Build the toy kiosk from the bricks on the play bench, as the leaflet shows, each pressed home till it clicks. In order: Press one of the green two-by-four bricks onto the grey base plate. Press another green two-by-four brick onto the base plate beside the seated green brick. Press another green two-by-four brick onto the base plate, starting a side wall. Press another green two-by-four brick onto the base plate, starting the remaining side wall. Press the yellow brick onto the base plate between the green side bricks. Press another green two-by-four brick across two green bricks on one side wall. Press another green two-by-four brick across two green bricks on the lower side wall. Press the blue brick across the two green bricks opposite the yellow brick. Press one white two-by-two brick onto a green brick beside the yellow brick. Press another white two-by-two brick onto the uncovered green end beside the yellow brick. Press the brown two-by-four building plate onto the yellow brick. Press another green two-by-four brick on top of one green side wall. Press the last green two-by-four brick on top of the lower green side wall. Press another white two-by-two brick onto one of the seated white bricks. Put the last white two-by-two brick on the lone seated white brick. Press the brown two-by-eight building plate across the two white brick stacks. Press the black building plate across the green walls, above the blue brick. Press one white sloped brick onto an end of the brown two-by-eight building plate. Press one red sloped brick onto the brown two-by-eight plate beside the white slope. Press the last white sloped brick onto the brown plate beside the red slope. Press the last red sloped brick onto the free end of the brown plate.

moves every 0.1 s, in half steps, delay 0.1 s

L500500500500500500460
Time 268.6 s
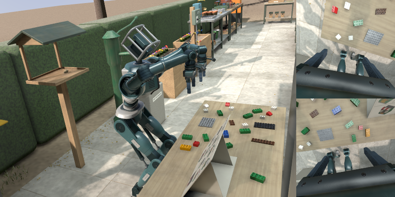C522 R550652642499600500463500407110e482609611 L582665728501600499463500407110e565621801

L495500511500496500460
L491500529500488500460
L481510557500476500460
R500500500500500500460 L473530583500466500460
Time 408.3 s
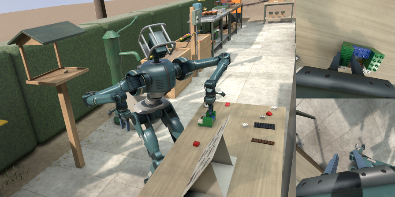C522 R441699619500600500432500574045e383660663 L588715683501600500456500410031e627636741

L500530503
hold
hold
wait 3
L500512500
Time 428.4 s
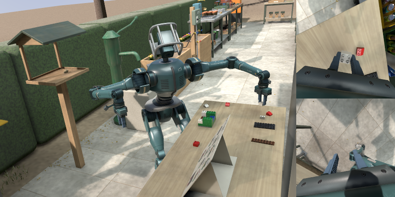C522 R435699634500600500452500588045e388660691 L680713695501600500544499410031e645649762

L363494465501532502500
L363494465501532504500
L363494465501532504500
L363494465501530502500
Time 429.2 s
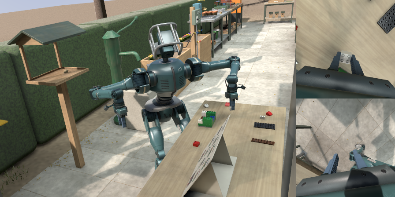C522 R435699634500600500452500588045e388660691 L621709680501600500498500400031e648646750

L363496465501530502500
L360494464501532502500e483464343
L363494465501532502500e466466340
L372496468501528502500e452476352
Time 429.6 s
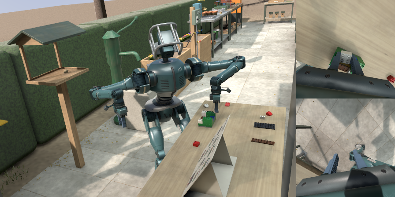C522 R435699634500600500452500588045e388660691 L592707673502600500475500403031e648638720

L387502472501524504500e440486373
L419512479501518504500
L450520488501512502500
L477516494
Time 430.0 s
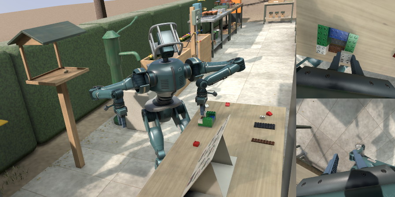C522 R435700634500600500452500588045e388660691 L569708667501600500458500409031e637635694

hold
hold
hold
hold
hold
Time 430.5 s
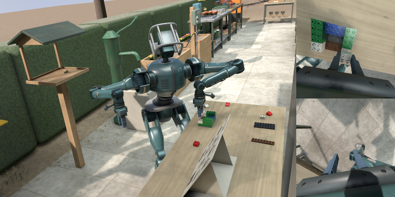C522 R435699634500600500452500588045e388660691 L566710666500600500456500410031e635636690

hold
L501516502
L502528503
L501524502
L502514499
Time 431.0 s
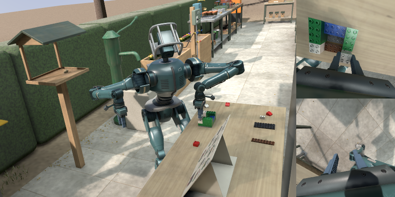C522 R435699634500600500452500588045e388660691 L566713667500600500456500410031e635638690

hold
L500502500
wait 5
L502500499
L502502499
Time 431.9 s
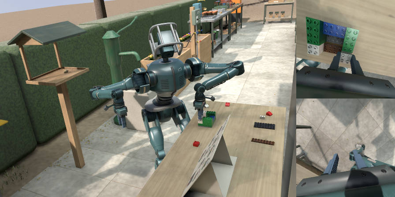C522 R435699634500600500452500588045e388660691 L566715666500600500456500410031e635639689

L502506499
L500508500
L500512500
L500518500
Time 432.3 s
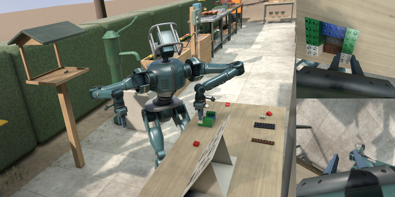C522 R435699634500600500452500588045e388660691 L567715666500600500456500410031e635639689

L500524500
L500528500
L500530500
hold
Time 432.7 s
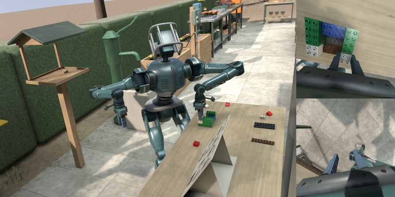C522 R435699634500600500452500588045e388660691 L567716666501600499456500410031e635640689

hold
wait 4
L500514500
L500504500501500502512
L500502500
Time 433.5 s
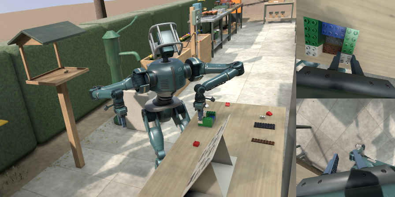C522 R435700634500600500452500588045e388660691 L567716666501600499456500410031e635640689

L500500500
hold
L500496500
L500476500
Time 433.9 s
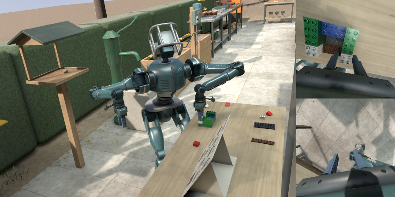C522 R435699634500600500452500588045e388660691 L567716666500600500456500410043e635640690

L500458500500500500470
L498468501
L498490501500500500460
L497502500500500500466
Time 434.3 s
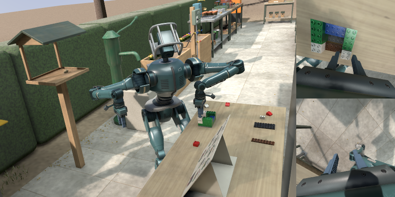C522 R435699634500600500452500588045e388660691 L566710667500600500456500410034e635637691

hold
L500500500
hold
hold
